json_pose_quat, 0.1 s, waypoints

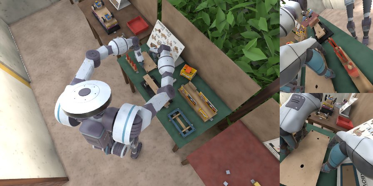R 854 -83 36, -17 16 -97, 68 73 0, 58, tips 17 5 154, 19 112 156, 9 54 83. L 755 10 37, 3 -3 -100, 69 73 0, 57, tips 27 -4 155, 24 -110 156, 9 -53 85. Base. Camera -184 -426 1574, 37 20 -91, 30 -95 -9
{"right": {"position": [0.854, -0.083, 0.036], "rotation": [0.110, -0.366, -0.923, -0.042], "gripper": 0.058, "thumb": [0.017, 0.005, 0.154], "index": [0.019, 0.112, 0.156], "middle": [0.009, 0.054, 0.083]}, "left": {"position": [0.755, 0.010, 0.037], "rotation": [0.019, 0.369, 0.929, -0.006], "gripper": 0.057, "thumb": [0.027, -0.004, 0.155], "index": [0.024, -0.110, 0.156], "middle": [0.009, -0.053, 0.085]}, "base": [0.000, 0.000, 0.000]}

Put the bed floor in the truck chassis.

{"right": {"position": [0.851, -0.080, 0.040], "rotation": [0.114, -0.365, -0.923, -0.046], "gripper": 0.066, "thumb": [0.022, -0.001, 0.154], "index": [0.021, 0.117, 0.155], "middle": [0.009, 0.055, 0.083]}, "left": {"position": [0.756, 0.008, 0.043], "rotation": [0.021, 0.369, 0.929, -0.008], "gripper": 0.055, "thumb": [0.022, -0.005, 0.155], "index": [0.022, -0.110, 0.156], "middle": [0.009, -0.053, 0.081]}, "base": [0.000, 0.000, -0.001]}
